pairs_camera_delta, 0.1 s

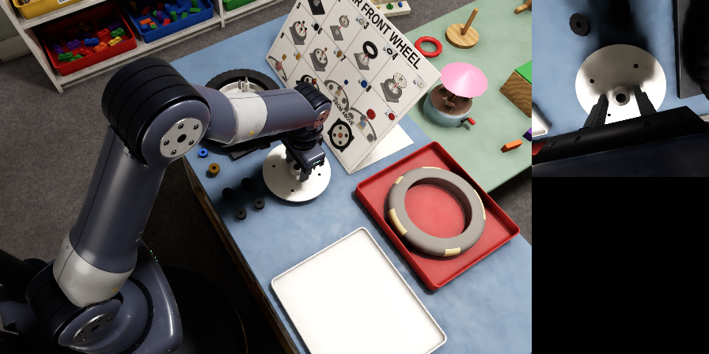R 72 -22 928, -1 47 88, -51 -76 40, 47. Base. Camera 843, 0 -47 -88

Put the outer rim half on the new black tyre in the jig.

position x=+0 y=+0 z=+0 grip=-40 | base forward=+0 left=+0 turn_left=+0.0
